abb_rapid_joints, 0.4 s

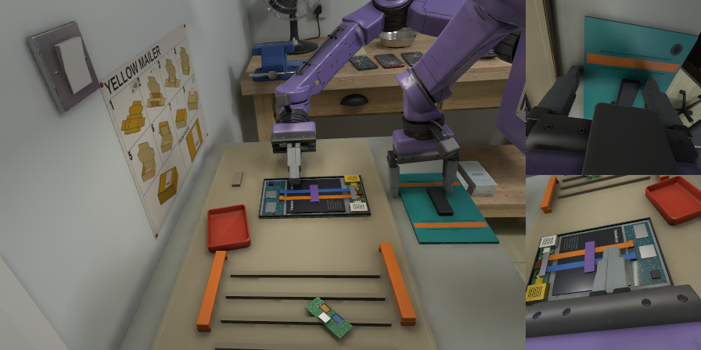R joints 107 34 49 85 21 -51 90, 557 -28 47, -2 89 -46, 100 2 0, 0. L joints 138 1 54 117 -26 -59 3, 308 -19 18, -11 4 -99, -99 1 11, 89. Torso joints 661. Base. Camera 522 568 449, 14 -83 -55, -99 -10 -10
T_ROB_R: MoveAbsJ [107.4,34.0,49.3,85.4,21.4,-50.7,89.9], vmax, fine, tool0;
T_ROB_R: g_MoveTo 0.0;
T_ROB_L: MoveAbsJ [137.7,0.7,54.1,117.1,-25.5,-58.9,3.4], vmax, fine, tool0;
T_ROB_L: g_MoveTo 88.5;
Set_torso [660.9];
Set_base [0.0,0.0,0.0];

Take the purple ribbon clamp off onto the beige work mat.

T_ROB_R: MoveAbsJ [107.4,33.9,49.3,85.3,21.5,-50.9,90.0], vmax, fine, tool0;
T_ROB_L: MoveAbsJ [141.4,2.7,50.7,111.7,-17.4,-62.1,12.6], vmax, fine, tool0;
